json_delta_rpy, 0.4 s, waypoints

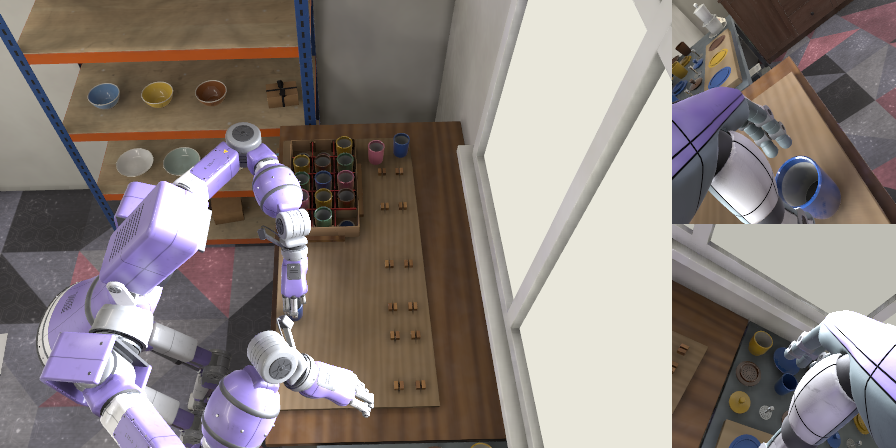R 555 -174 358, 0 0 -100, 100 0 0, 96, tips 15 -12 123, 21 106 124, 4 106 125, -13 107 122. L 384 144 101, 0 0 -100, -17 99 0, 63, tips 16 -8 125, 24 -86 125, 6 -85 126, -10 -40 66. Base. Camera 632 -547 1506, -10 55 -83, 99 15 -2

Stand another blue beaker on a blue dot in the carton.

{"right": {"position": {"x": -0.5, "y": 0.2, "z": -0.3}, "rotation": {"roll": -0.1, "pitch": -0.1, "yaw": 0.0}}, "left": {"position": {"x": -0.1, "y": -0.7, "z": -4.6}, "rotation": {"roll": -0.2, "pitch": 0.0, "yaw": 0.1}, "grip": 0.64, "thumb": {"thumb_x": 0.1, "thumb_y": -0.5, "thumb_z": 0.0}, "index": {"index_x": 0.0, "index_y": 0.6, "index_z": 0.0}, "middle": {"middle_x": 0.0, "middle_y": 1.4, "middle_z": 0.0}, "ring": {"ring_x": 0.0, "ring_y": 0.1, "ring_z": -0.6}}, "base": {"forward": -0.1, "left": 0.3, "turn_left": 0.0}}
